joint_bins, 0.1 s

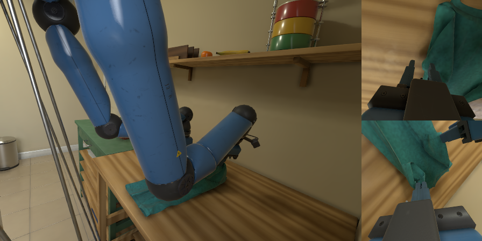R joints -4 14 100 24 -102 -137, 540 -94 115, 15 40 -90, 49 76 42, 2. L joints -14 16 88 -1 -104 9, 524 107 43, 1 1 -100, -8 -100 -1, 35. Torso joints 700. Base. Camera 6 -446 397, 65 73 -21, 75 -65 8

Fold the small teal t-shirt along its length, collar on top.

131 129 127 131 128 128 15 127 129 124 125 130 128 96 128 128 128 128
